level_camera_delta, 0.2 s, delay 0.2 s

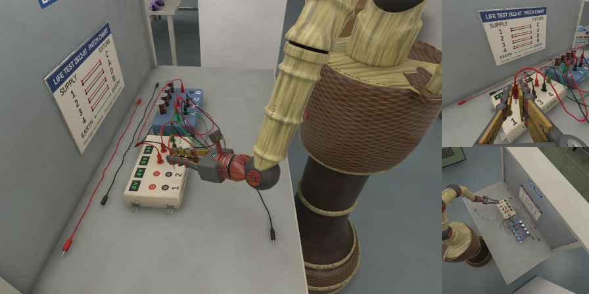R -129 558 560, -81 32 49, 55 13 82, 11. Base. Camera 730, 0 68 73, 100 0 0

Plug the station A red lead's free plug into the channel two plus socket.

R458519527524485516489 B500500500
